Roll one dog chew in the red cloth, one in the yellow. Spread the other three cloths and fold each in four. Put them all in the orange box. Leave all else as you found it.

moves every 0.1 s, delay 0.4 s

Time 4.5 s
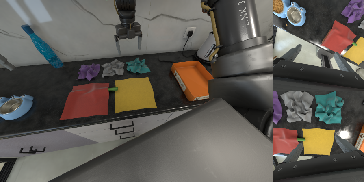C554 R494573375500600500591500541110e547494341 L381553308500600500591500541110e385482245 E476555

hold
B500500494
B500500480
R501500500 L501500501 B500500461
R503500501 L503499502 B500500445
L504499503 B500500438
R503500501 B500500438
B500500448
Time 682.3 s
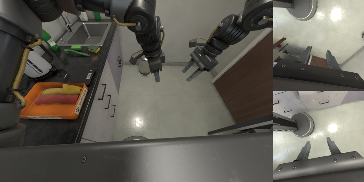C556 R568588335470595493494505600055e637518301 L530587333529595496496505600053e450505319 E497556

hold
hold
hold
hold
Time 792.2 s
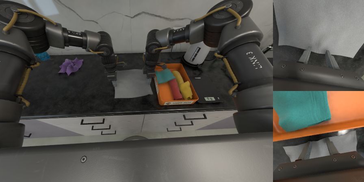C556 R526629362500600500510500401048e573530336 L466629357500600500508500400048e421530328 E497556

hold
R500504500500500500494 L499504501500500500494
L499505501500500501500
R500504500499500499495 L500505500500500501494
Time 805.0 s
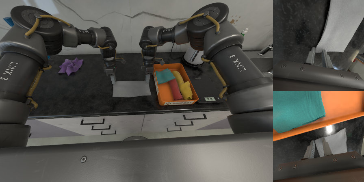C556 R524627361501596473505473404025e560533336 L464627358502596473505473404023e431533329 E497556

R500488501506500501510 L500487501505500501509
R500481499507500501500 L500481500507500500500
R501476499508500501506 L500477499508500500506
R500476500507500500500 L500477500508500500500
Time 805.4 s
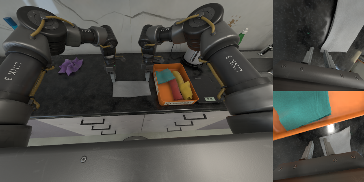C556 R523627365501597475505475403034e559533336 L463627362502597476505476403035e432532329 E497556

R500480500506500500500 L500481499506500501500e491482494
R500489500504500500500 L500488500e496488496
L501495500501500500500e499494498
hold
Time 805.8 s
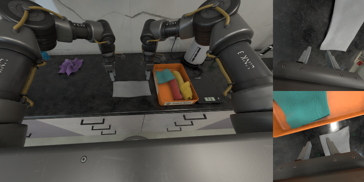C556 R523619365500599485505485401050e565525335 L463619362501599485505485401050e426526327 E497556

hold
hold
hold
R499499499499505500500 L502500496501504499500
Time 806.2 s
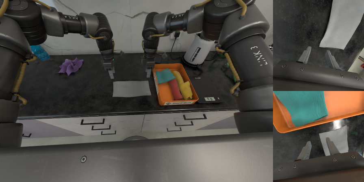C556 R523615365500599490505490401050e567523334 L463615362500599490505490401050e425523326 E497556

R497499499499509500500 L503500491502509498500
R495500499499513501500 L504499488503513497500
R494500498499514501500 L504499486504514497503
R494499498499515501500 L505499485504515496500
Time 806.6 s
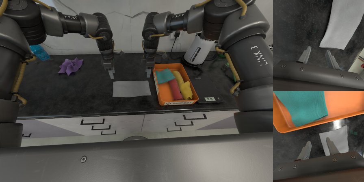C556 R523615365500599490505490401050e567523334 L463615362501599490505490401050e424522326 E497556

R494499499499516501503 L506499484504515496500
R494499499498517501500 L506499484504516496500
R493500499498518501500 L506499483505517497500
R493499498497518500500 L506500482505518497500
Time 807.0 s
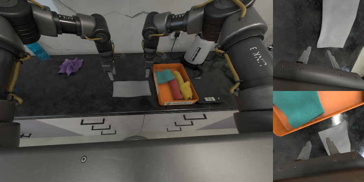C556 R521615365497599488488488401050e568525335 L465615357503600494487494401050e419521324 E497556

R493499498497518500500 L507500482506519497500e492493495
R492499498497518499500 L507499483506519498500
R491500498497518499500 L508499484506518499500
R491500498497518499500e495500500 L508500485505518500500
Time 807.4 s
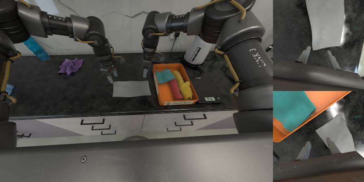C556 R519615364493599487466485407053e569527335 L467615351507600499466501406053e414519322 E497556

R491500498497518498500e494497499 L508500486506518500500
R490500497497518497500 L510500486506518501500
R488501496496518496500 L512500485506518502500
R485501495495518495500e479501499 L514501485507519503500
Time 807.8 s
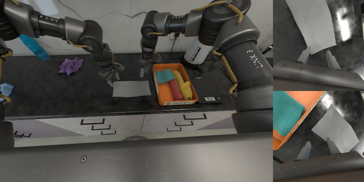C556 R516614364491598485444482419053e568529336 L470614345509599505444509418053e413516321 E497556

R484502495494519495500e474499498 L516502485507519504500
R483502494494519494500e472500497 L517504485507519505500
R482504494494519493500e470502496 L518504486507519506500
R482504494495518493500 L518504488507518506500
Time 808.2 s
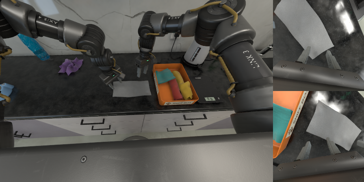C556 R512615363491598482425481436053e562529336 L474615339509599511425514435053e417515321 E497556

R483504494496517493500 L519504490506517507500
R484505493496515493500 L518505493505515506500
R486505494497513493500e474504494 L518505496504513506500
R488507495498510494500e477504494 L516506498504511505500
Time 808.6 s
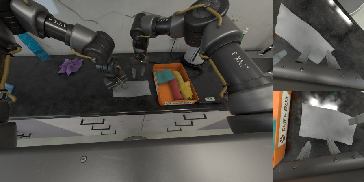C556 R505616360494597476410484459053e551530334 L481616334506598518410514458053e428513323 E497556

R490508495499509495500 L515508500504510505500
R491510494499508495500 L515510501503508505500
R492510495499507496500 L516511501503507505500
R493510496499506496500 L513510500502506504500
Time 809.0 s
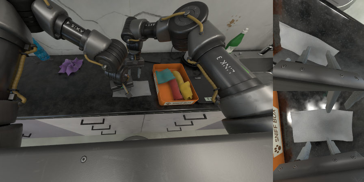C556 R499618358498596472403492479053e540532332 L488618331502597524403508478053e441513323 E497556

R495508497500505497500 L510508500502505503500
R496505497500503498500 L506504500
R498502499 L503502500
hold
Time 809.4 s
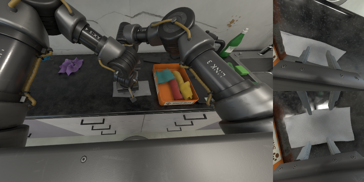C556 R495622356501596471401497489053e535536330 L494622331499596528401502489053e451516324 E497556

hold
hold
R500502500 L500502500
R500505500 L500505500
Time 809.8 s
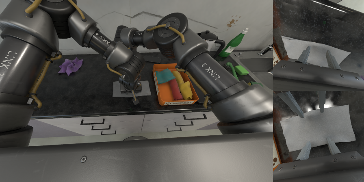C556 R494623355502596471400500493053e533537330 L496624331498596529400500492053e454517324 E497556

R500508500500499500500 L500507500
R500508500 L500508500e503504501
R500508500 L500507500500499500500
R500506499500499499500 L500506500
hold
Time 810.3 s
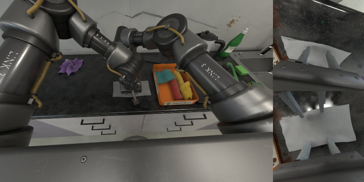C556 R494625355502596471400500492053e532538330 L496625332498596529400500492053e454518324 E497556

R500501500
hold
hold
hold
